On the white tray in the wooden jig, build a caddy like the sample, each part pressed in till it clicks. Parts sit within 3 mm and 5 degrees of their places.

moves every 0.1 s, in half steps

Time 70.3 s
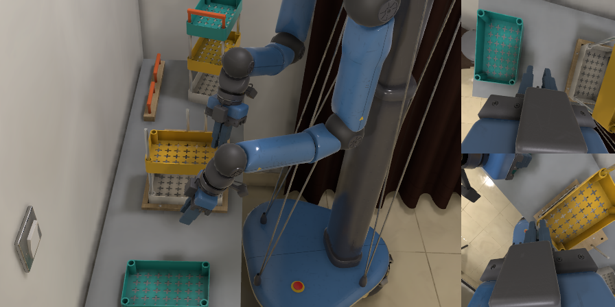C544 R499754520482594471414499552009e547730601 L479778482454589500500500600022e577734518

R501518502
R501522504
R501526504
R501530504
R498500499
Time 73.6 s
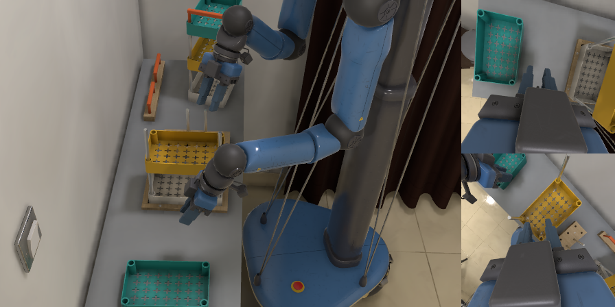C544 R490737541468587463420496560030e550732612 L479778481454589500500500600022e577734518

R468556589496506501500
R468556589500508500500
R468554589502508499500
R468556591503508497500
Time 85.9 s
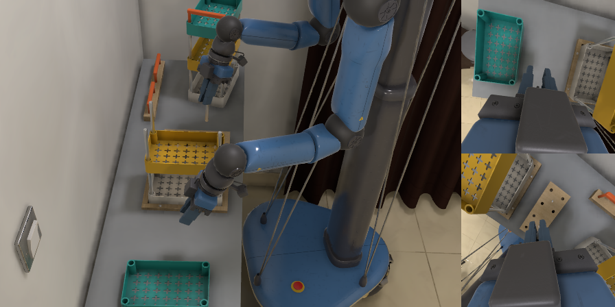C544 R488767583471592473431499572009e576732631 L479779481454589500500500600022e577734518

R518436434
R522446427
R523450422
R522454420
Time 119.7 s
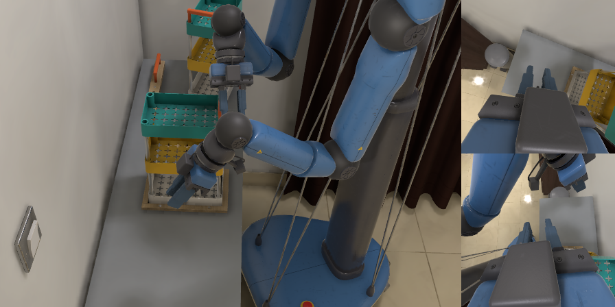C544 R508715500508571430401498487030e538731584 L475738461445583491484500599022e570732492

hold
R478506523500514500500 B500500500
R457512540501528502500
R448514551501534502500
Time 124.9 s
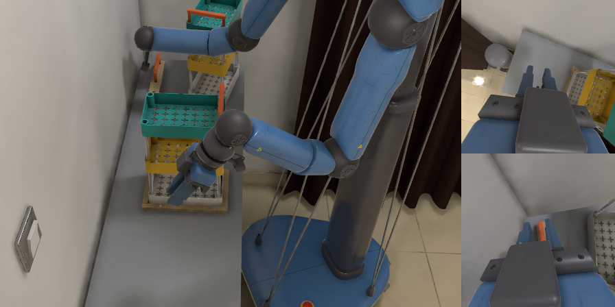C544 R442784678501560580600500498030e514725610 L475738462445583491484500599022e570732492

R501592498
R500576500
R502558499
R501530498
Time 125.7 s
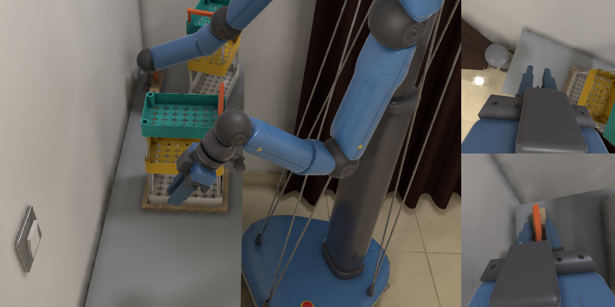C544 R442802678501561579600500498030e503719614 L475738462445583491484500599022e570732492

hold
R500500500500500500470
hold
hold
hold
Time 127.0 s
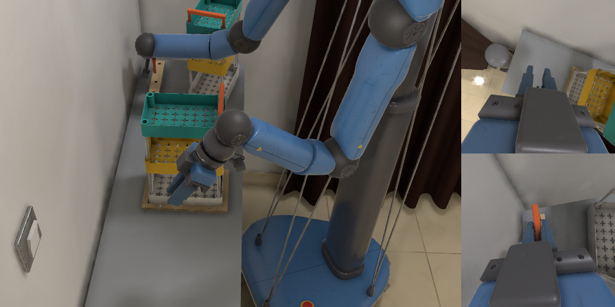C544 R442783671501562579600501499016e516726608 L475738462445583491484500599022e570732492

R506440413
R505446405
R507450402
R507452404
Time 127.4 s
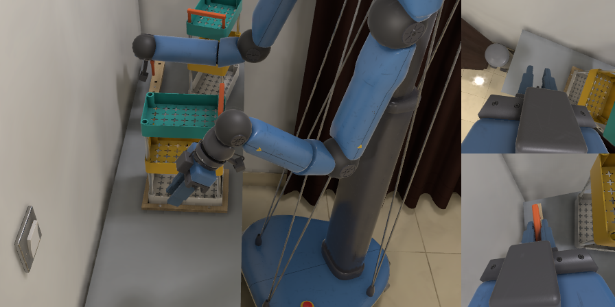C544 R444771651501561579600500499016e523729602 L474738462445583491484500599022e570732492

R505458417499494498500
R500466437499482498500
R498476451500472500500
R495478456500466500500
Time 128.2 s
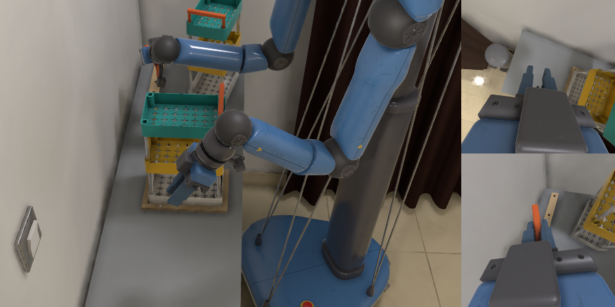C544 R443759627467561572591499542016e540733598 L475738462445583491484500599022e570732492

R497478455500464500500
R497478455500464500500
R495480456499462502500
R497478453501462502500
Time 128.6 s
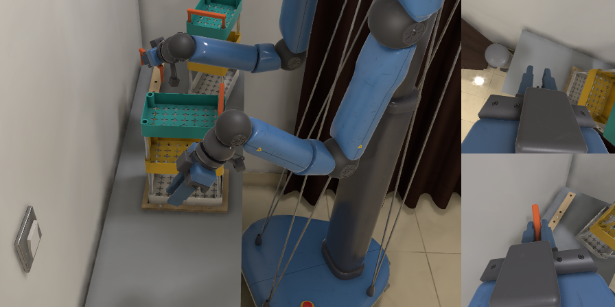C544 R443755617448561559575500566016e549734599 L475738462445583491484500599022e570732492

R497478453500462500500
R497478453500462500500
R498478452500462500500
R498478452500462500500
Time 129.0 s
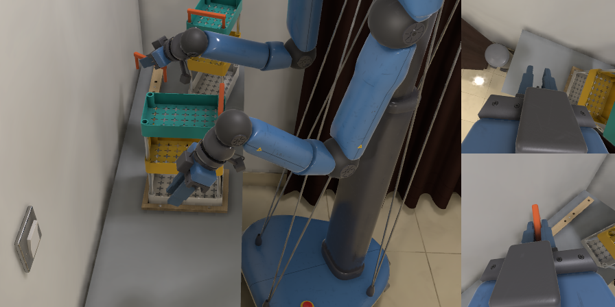C544 R442750606433561542553500585016e556734601 L475738462445583491484500599022e570732492

R498478452500462500500
R498478452500464500500
R500478452500464500500
R500478452498462501500
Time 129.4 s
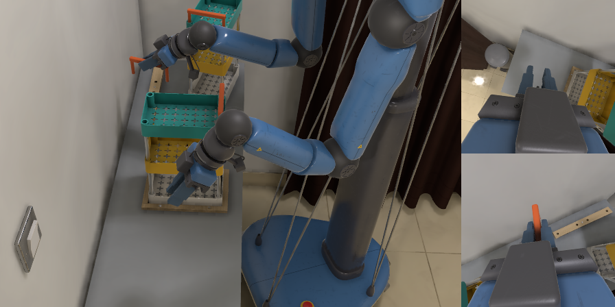C544 R442745597425561525531499595016e560733602 L475738462445583491484500599022e570732492

R502480451498462501500
R502480451500462500500
R502478451500462500500
R502478451500462500500
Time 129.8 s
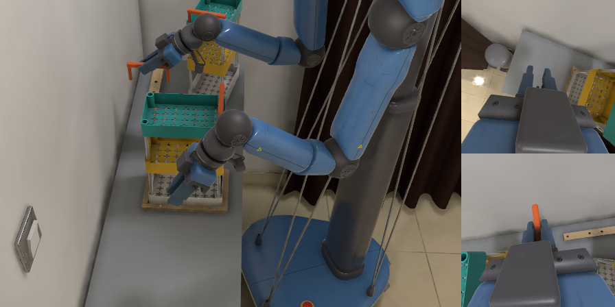C544 R443741586421561502502500600016e562733603 L475738462445583491484500599022e570732492

R502478451500462500500
R502478451500462500500
R504476451500462500500
R506478450500462500500
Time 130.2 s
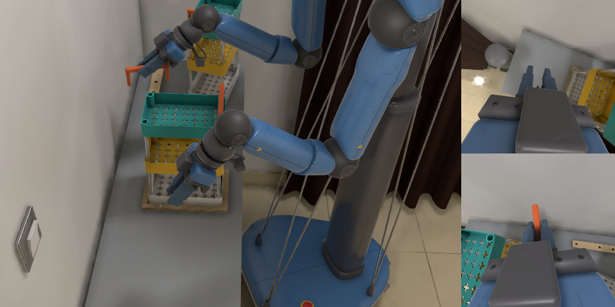C544 R444735574424561477470499595016e560733602 L475738462445583491484500599022e570732492

R506478450500462500500
R507478452499462498500
R507478452499462498500
R507478452500462500500
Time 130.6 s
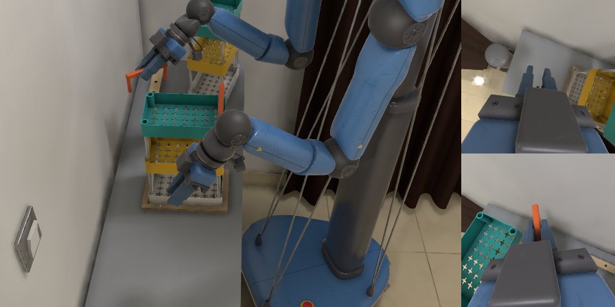C544 R446731563435561456444500583016e554734600 L475738462445583491484500599022e570732492

R507478452500464500500
R507478452500464500500
R509478453500462500500
R509478453499462498500
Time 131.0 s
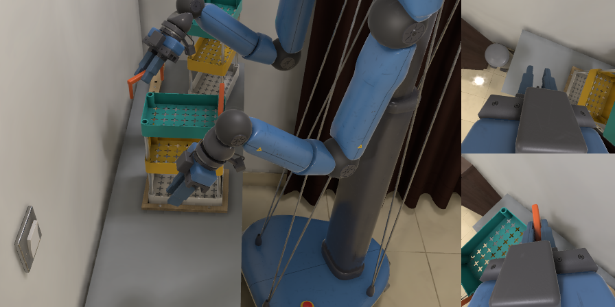C544 R448726553449561440423499564016e545733599 L475738462445583491484500599022e570732492

R509478453498462499500
R509478453498462501500
R510476455500462500500
R510476455500462500500
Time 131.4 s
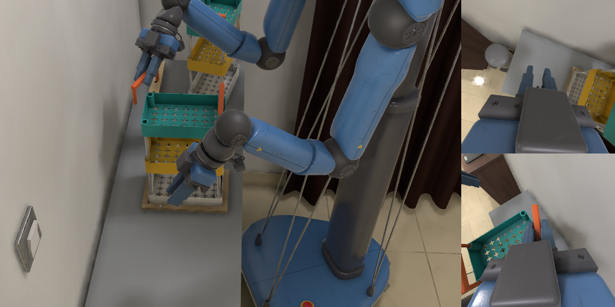C544 R450721543469561427408500539016e533732597 L475738462445583491484500599022e570732492

R510480455500462500500
R510484455500462500500
R511496461500462500500
R510518470500462500500
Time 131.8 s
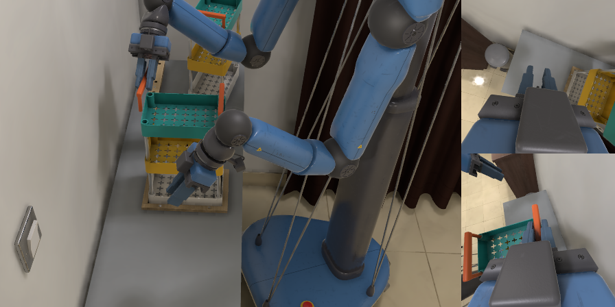C544 R452719534491561421401500511016e522729594 L475738462445583491484500599022e570732492

R508528483500472500500
R505522494500488500500
R502512499
R500504500500500500500
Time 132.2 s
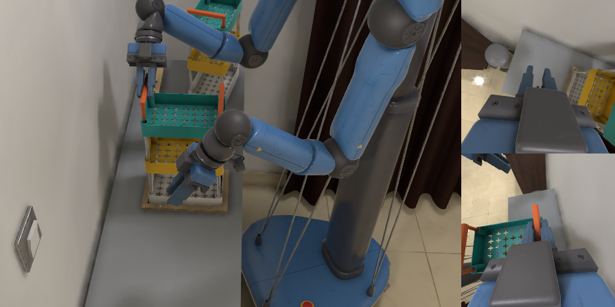C544 R453724532499561421400500502016e521728593 L474738462445583491484500599022e570732492

hold
hold
hold
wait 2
R502498501
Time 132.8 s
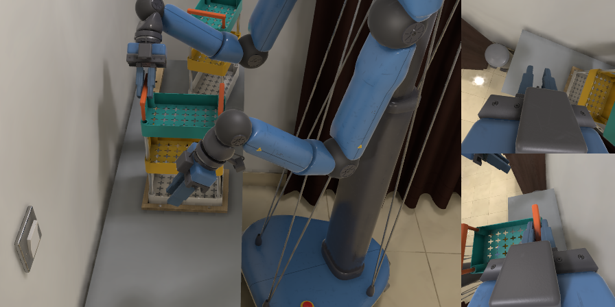C544 R453724532499561421400500502016e521728593 L474738462445583491484500599022e570732492

hold
hold
hold
R500502500499500498500
R502506499501500496500
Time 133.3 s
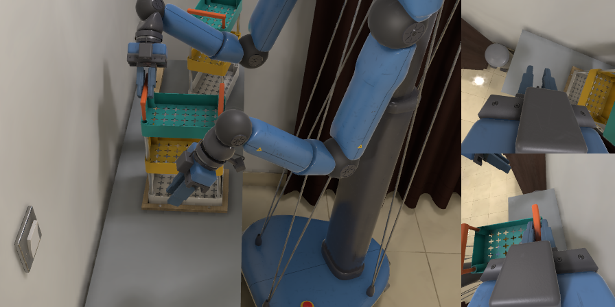C544 R453724532499561421400500502016e521728593 L475738462445583491484500599022e570732492

R502508499
R500510500
R500510500
R500510500
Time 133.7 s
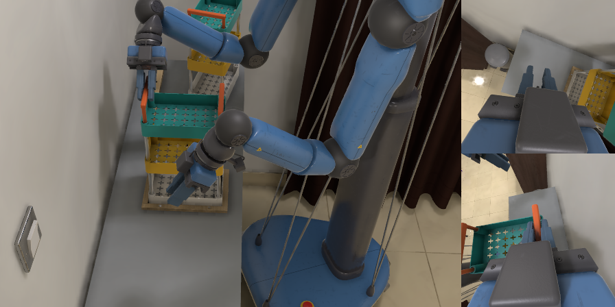C544 R453726532500562421400502502016e521729593 L475738462445583491484500599022e570732492

R500510500
R502510499
R502510499
R502510499
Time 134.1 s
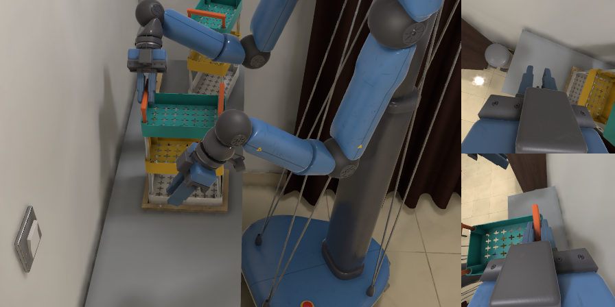C544 R453728532500562421400502502016e522729594 L474738462445583491484500599022e570732492

R501510502
R502512501
R502514501
R502518501
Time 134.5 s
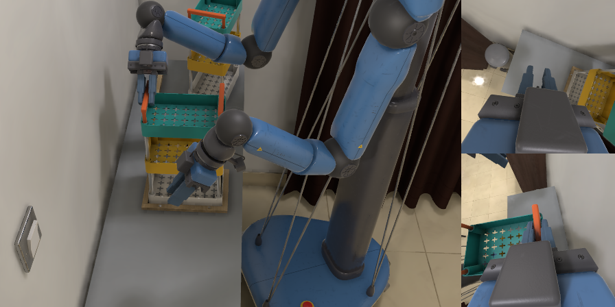C544 R453729532499561421400501502016e523729594 L475738462445583491484500599022e570732492

R504522501
R505526503
R507530502
R507536502
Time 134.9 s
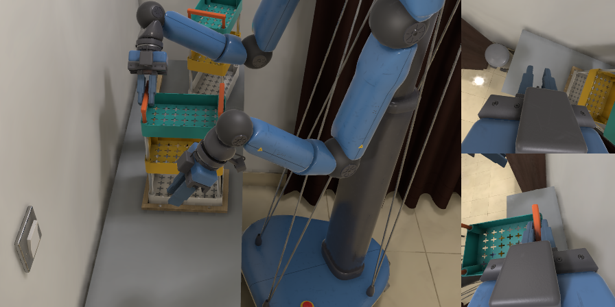C544 R453729532499561421400500502016e523729594 L475738462444583491484500599022e570732492

R498502501499500498500
R500500500501500496500
hold
hold
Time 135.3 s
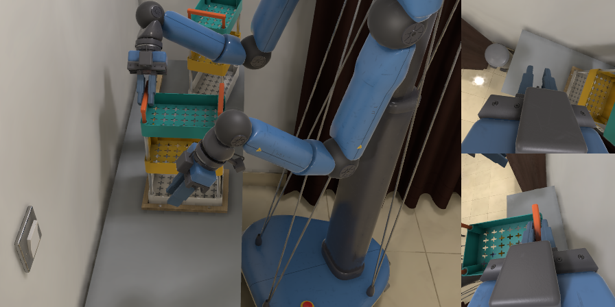C544 R453729532499561421400501501016e523729594 L474738462445583491484500599022e570732492

hold
hold
hold
R500500500499500498514
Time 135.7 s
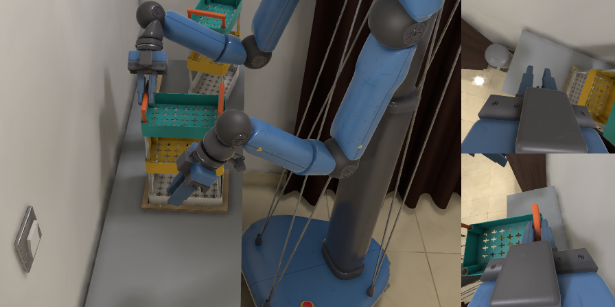C544 R453729532499562421400500502016e523729594 L475738462445583491484500599022e570732492

R502500499
hold
hold
hold
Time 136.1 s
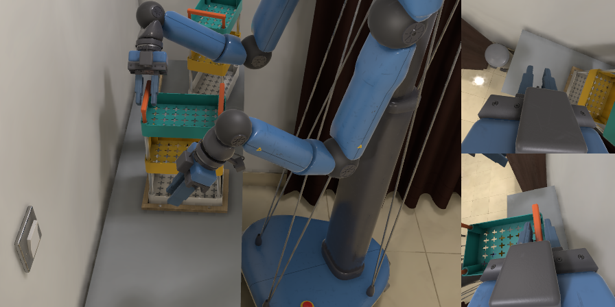C544 R453730532499561421400501502030e523729594 L475738462445583491484500599022e570732492

R502500499499500498500
R500500500499500498540
R500492506500500500540
R500480513500500500540
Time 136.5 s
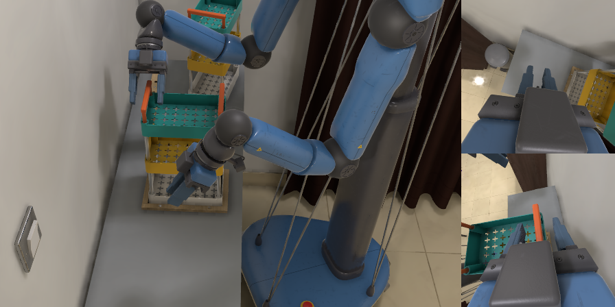C544 R453728533500561421400501502066e523729594 L475738462445583491484500599022e570732492

R501470533498502501535
R502462556497506503500
R500476577496508507500
R500500592494510508500
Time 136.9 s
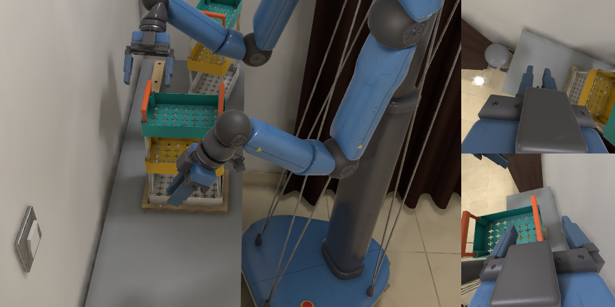C544 R453723546494559420400498506094e524730597 L474738462445583491484500599022e570732492

R500514600494510508500
R500516598496508507500
R500514584495508506500
R500512563497506505500
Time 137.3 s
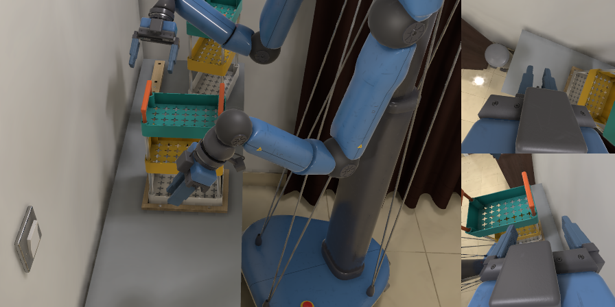C544 R452726566485555418401493513094e530731603 L475738462445583491484500599022e570732492

R500508535499504502500
R500502513
hold
hold
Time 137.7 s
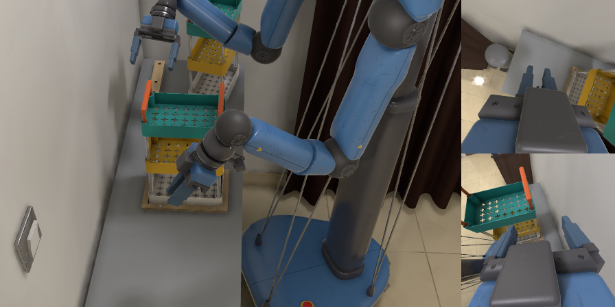C544 R452727569484555418401493514094e531731604 L475738462445583491484500599022e570732492

hold
hold
hold
hold
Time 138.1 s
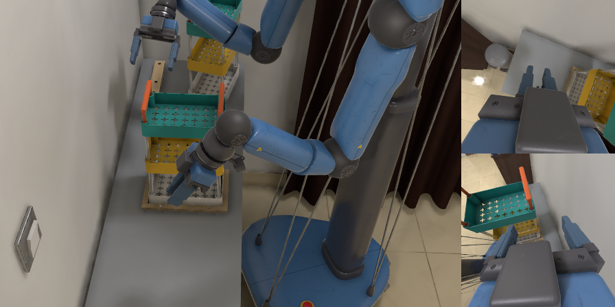C544 R452727569484555418401493514094e531731604 L475738462445583491484500599022e570732492

hold
hold
hold
hold
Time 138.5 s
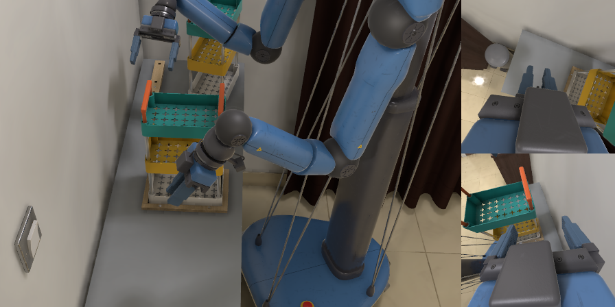C544 R452727569484555418401493514094e531731604 L475738462445583491484500599022e570732492

done
